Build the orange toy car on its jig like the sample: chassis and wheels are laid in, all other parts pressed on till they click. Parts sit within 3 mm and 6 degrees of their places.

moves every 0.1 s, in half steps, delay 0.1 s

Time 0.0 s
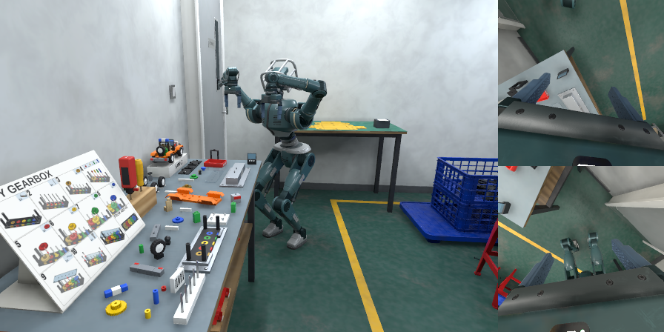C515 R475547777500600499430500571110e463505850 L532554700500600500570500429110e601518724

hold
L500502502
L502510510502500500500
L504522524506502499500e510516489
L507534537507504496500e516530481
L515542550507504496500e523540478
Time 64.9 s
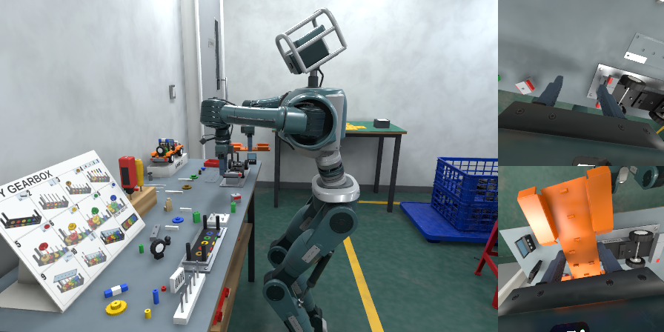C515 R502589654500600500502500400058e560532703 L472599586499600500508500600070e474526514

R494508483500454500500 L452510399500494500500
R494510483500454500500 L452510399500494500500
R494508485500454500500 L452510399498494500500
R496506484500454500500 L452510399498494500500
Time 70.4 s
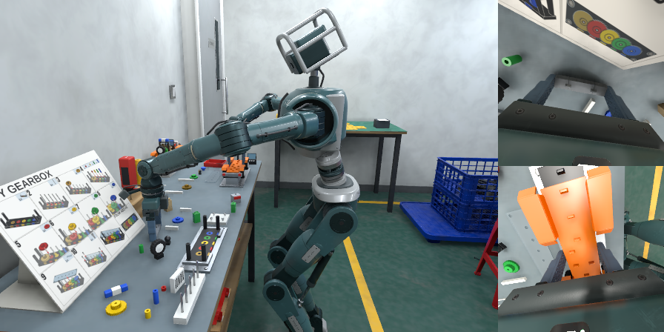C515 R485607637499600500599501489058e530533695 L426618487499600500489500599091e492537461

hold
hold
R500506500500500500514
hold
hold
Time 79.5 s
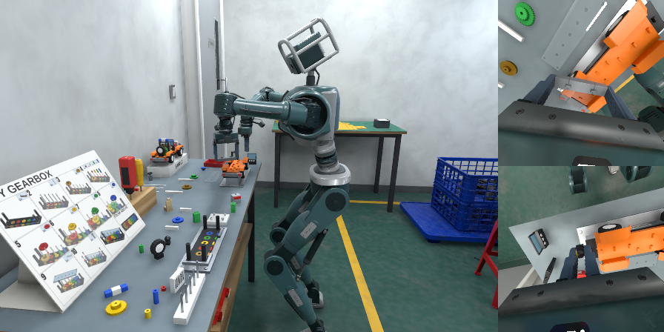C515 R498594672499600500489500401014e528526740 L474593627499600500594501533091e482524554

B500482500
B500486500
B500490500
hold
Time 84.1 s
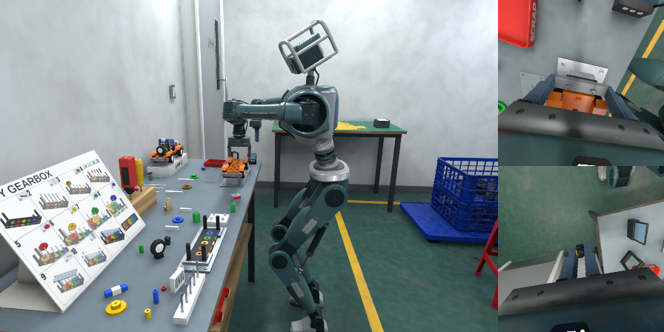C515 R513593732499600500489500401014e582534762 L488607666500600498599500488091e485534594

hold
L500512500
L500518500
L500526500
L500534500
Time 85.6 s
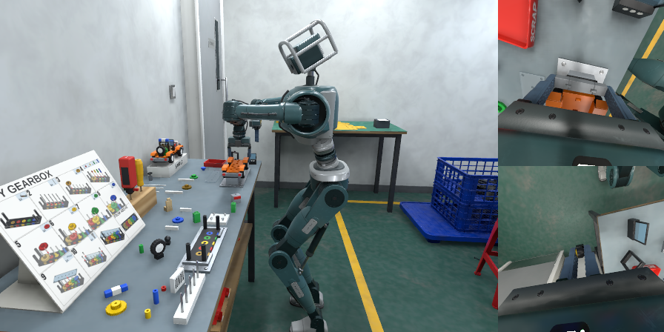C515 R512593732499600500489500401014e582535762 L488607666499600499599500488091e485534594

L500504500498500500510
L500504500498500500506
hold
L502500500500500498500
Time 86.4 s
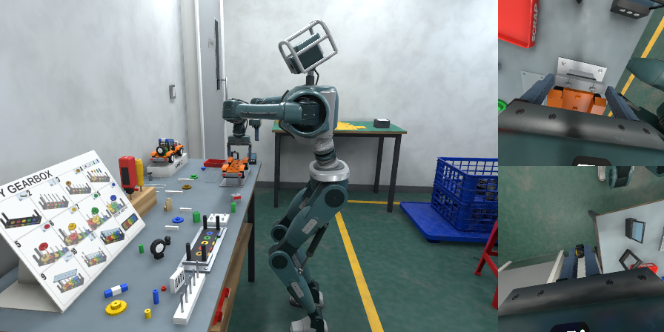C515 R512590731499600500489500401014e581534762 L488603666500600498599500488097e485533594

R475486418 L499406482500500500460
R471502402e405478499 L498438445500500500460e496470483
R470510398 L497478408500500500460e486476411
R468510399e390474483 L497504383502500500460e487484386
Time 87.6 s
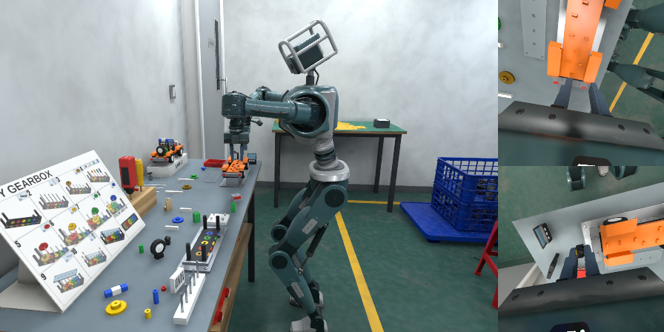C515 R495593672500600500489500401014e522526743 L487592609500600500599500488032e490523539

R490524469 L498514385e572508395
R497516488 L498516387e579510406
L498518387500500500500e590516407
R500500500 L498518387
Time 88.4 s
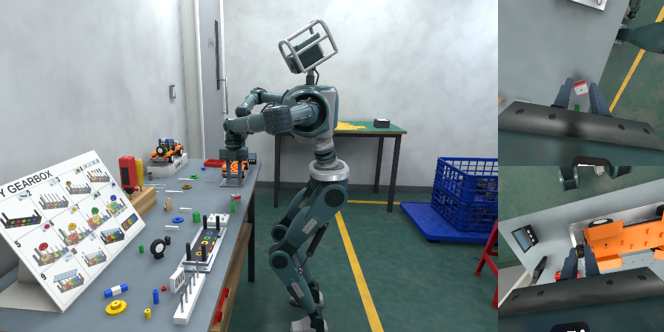C515 R493596665499600500489500401014e514527736 L486599561500600500599500489032e525530501

L496520387
L498522393
L498524402
L498528435
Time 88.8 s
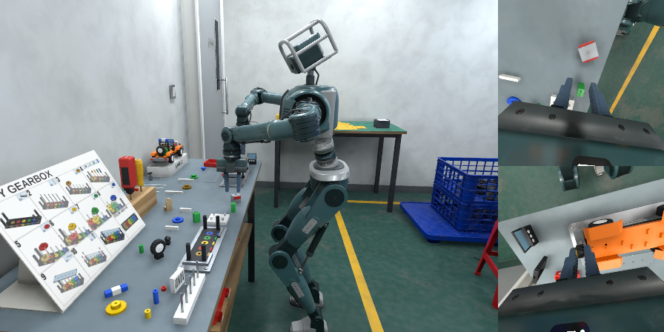C515 R493596665499600500489500401014e515527736 L486604538499600501599501489032e545534495

L497530466
L499522490
hold
hold
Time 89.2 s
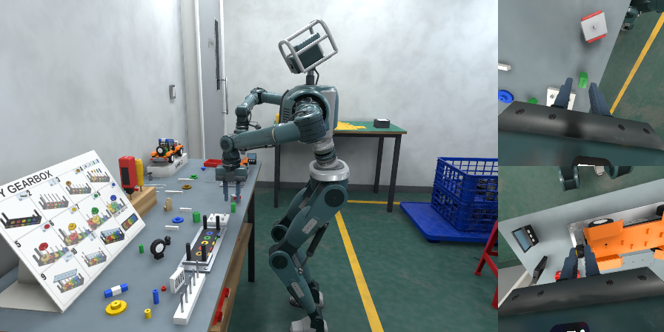C515 R493596665499600500489500401014e514527736 L486609531499600501599501489032e549535494

hold
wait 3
R499514502 L504514499500498500500
R499526502500500498500 L505526497498496500500
R500530500 L505530497
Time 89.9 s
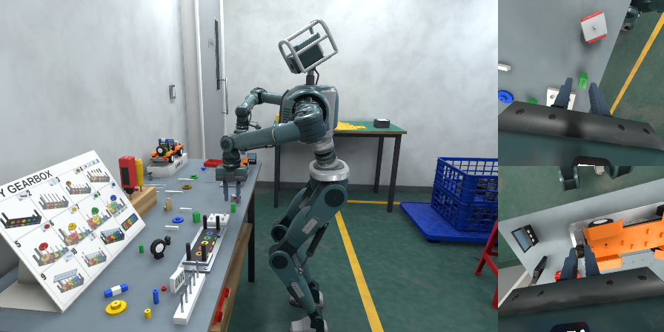C515 R493597666499600500489500401014e514527736 L486609531499600500599501489032e549535494

R500522500 L502526500
R500514500 L500522500
R500510500 L500516500500500500468
R500508500 L500510500
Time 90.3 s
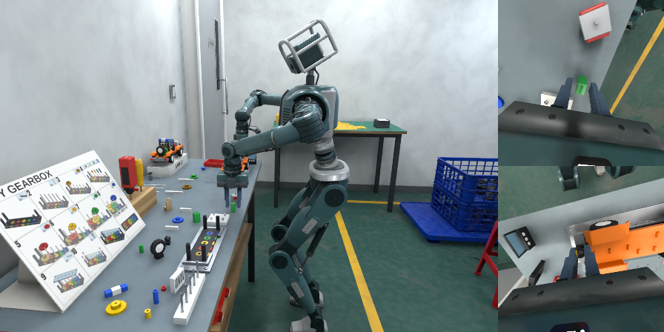C515 R493602666500600500489500401014e514530736 L487615531499600500600501491032e548535494

R500508500
R500508500
R500506500
hold
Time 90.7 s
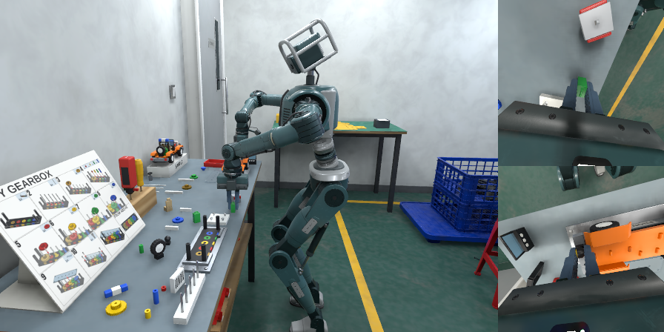C515 R493604666500600500489500401014e514531736 L487617531499600499600501491015e547535494

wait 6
R500510500
R500518500
R500526500
R500532502
R500532502500500500500
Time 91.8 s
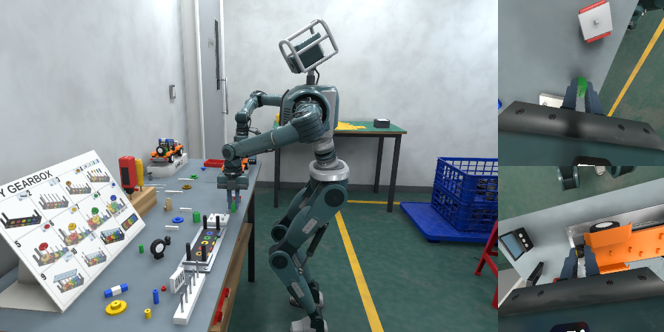C515 R493604666500600500489500401014e514531736 L487616531499600500600501491015e547535494

hold
hold
hold
R500520502
R500508502501500498500
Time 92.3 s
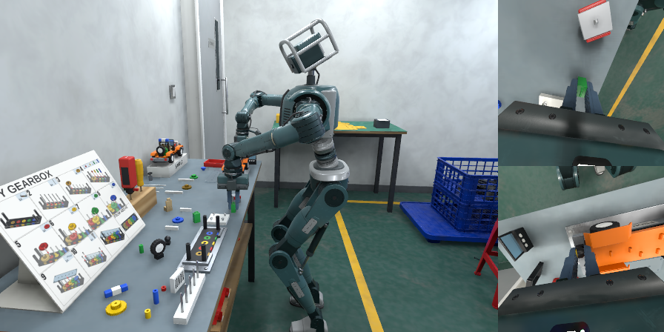C515 R493604666499600499489499401014e514532736 L487617531499600500600501491015e547535494

R500504502
hold
hold
hold
R500504502500500500510
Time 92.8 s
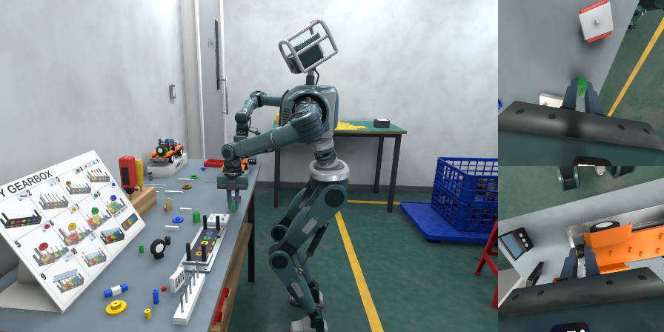C515 R493604666500600500489500401014e514532736 L487616531499600500600501491015e547535494

R500504502500500500506
R500504500
hold
R500484500 L500486500
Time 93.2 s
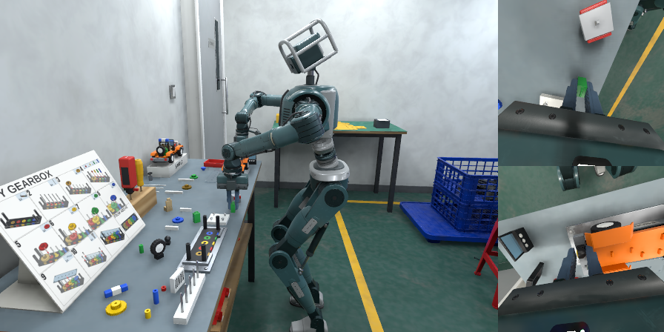C515 R493605666500600500489500401020e514532736 L487616531499600499600501491015e547535494

R500458500 L499462504500498500500
R498428499500502500500e504460501 L500446525500488500500
R494406500e509446504 L500446558501472498500
R469424502500514500500 L498456583500458498500
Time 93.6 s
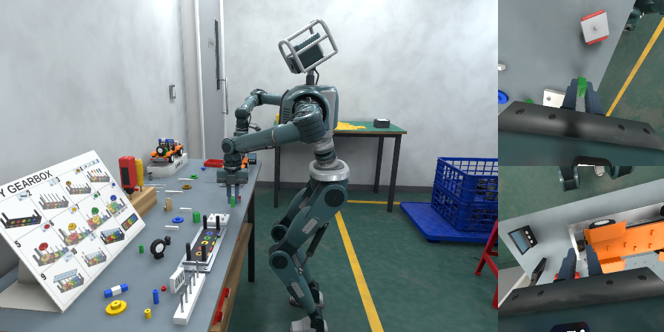C515 R493596666500600500489500401020e515527736 L487610533499600500600501494015e548534494

R433474503502532500500 L500468597500450498500e431490513
R404518504502546500500e481498482 L500476603502446500500e419480523
R398538503500550500500e468520463 L498480606502446500500
R396544504500550500500 L500478605500444500500
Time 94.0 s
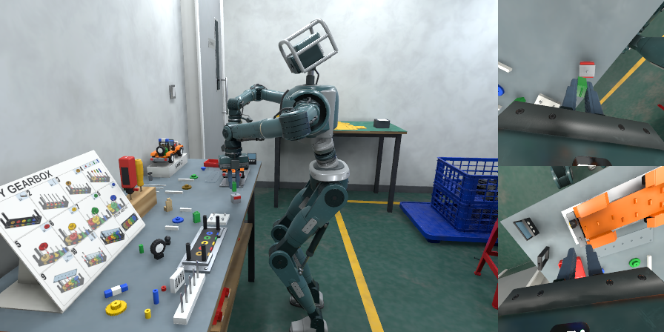C515 R481588666500600500470500405020e513522733 L487602552500600500596500527015e536532497

R398550503500550500500 L501478607501444498500
R402554504500548502500 L501480607502444500500
R410556502500544502500 L500480605502444500500e411476564
R431554503500532502500 L500480605500446500500e412474576
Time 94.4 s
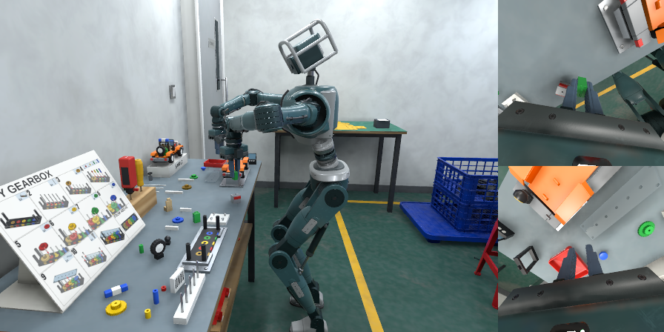C515 R459598667501600500438500421020e506529724 L486597575500600500578500563015e516529507

R461548502500518502500 L498478604500446500500e419478580
R486536502500508502500 L498480606502444500500e427482587
L500478605502444500500
L499482601500446500500
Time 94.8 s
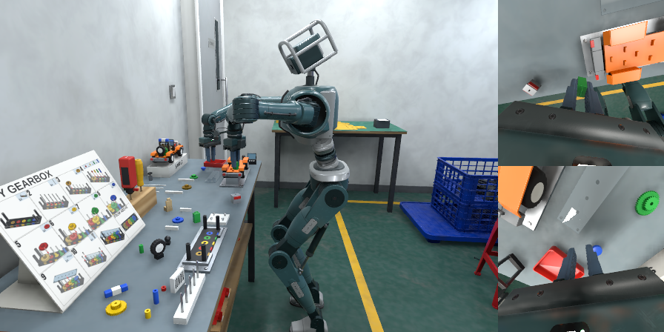C515 R450607667500600500426500432020e502535718 L486593597500600500548500588015e498524524

L500490597500450500500
L498504575500460502500
L500520539500478502500
L500524515502492500500
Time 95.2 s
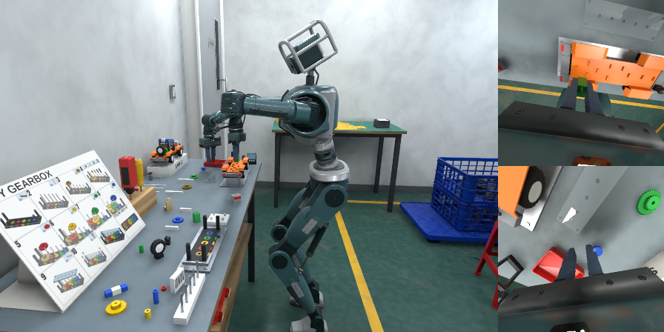C515 R450608667500600500426500432020e502535718 L486591616499600500515500599015e488522543

L499514502502498500500
hold
hold
hold
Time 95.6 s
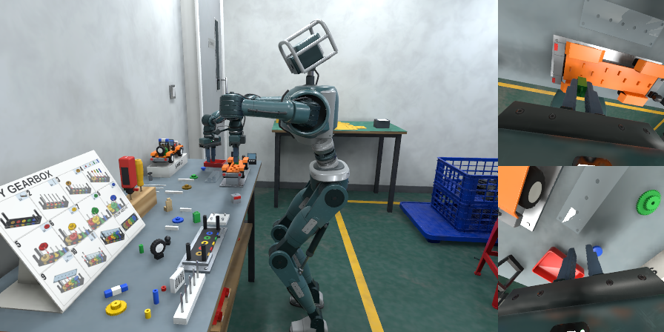C515 R450607667500600500426500432020e502535718 L486594618499600501511499599015e487524544

hold
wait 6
L502514501
L502526501498498500500
L500528502
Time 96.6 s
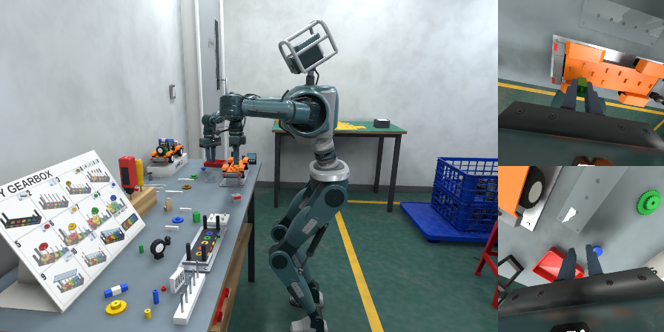C515 R450607667500600500426500432020e502535718 L486596618499600500511500599015e487524545

L500520502
L500514500
L500510500
L500508500
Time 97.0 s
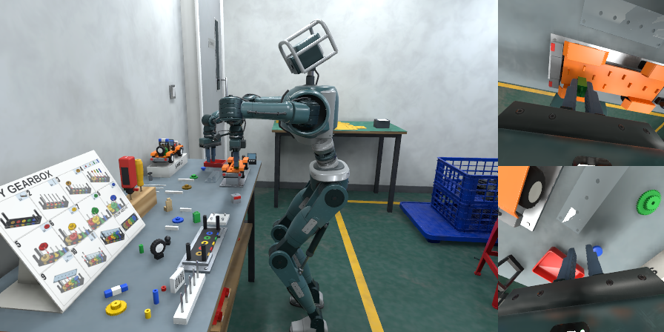C515 R450607667500600500426500432020e502535718 L486600618499600500510500599015e486527546

L500508500
L500506500
L500504500
hold
hold
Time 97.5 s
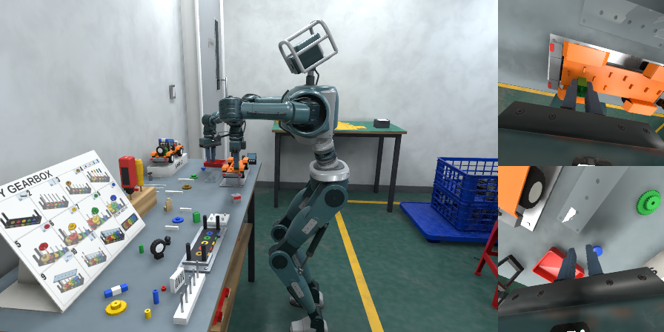C515 R450607667500600500426500432020e502535718 L486601618499600500510500599015e486527546

L500512500
L500520500
L500526500
L500534500e497508505
Le498508507
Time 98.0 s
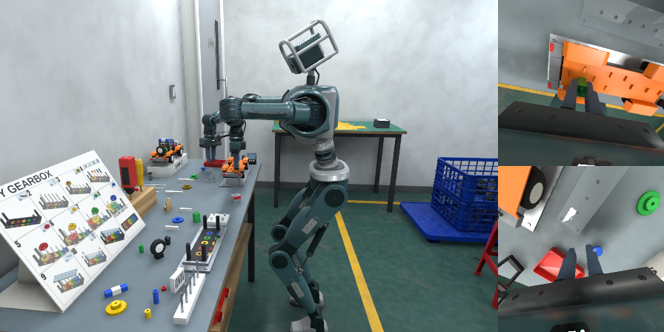C515 R450607667500600500426500432020e502535718 L486601618498600500510500599015e486528546

hold
hold
L500532500
L500520500
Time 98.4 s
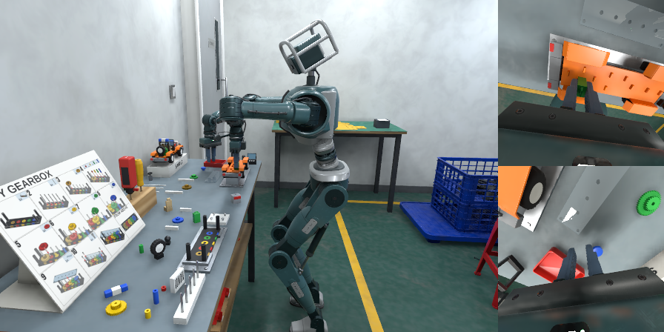C515 R450607667500600500426500432020e502535718 L486601618498600500510500599015e486527546

L500508500
L500506500
hold
hold
